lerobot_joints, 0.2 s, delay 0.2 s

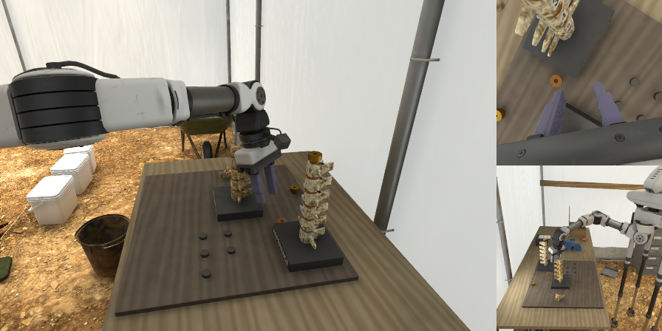R joints 69 103 -102 83 -90 80 96, 765 -336 121, 4 -25 -97, -99 -14 -1, 39. Torso joints 678. Base. Camera 293 -732 502, 64 62 -45, 70 -72 0
{"j1.pos": 68.7, "j2.pos": 103.2, "j3.pos": -102.4, "j4.pos": 82.6, "j5.pos": -89.9, "j6.pos": 80.5, "j7.pos": 95.8, "grip.pos": 36, "t1.pos": 678.1, "forward.pos": 0.0, "left.pos": 0.0, "turn_left.pos": 0.0}

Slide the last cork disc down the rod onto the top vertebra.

{"j1.pos": 62.3, "j2.pos": 100.5, "j3.pos": -104.4, "j4.pos": 72.1, "j5.pos": -88.1, "j6.pos": 83.9, "j7.pos": 108.8, "grip.pos": 36, "t1.pos": 678.1, "forward.pos": 0.1, "left.pos": 0.1, "turn_left.pos": 0.0}
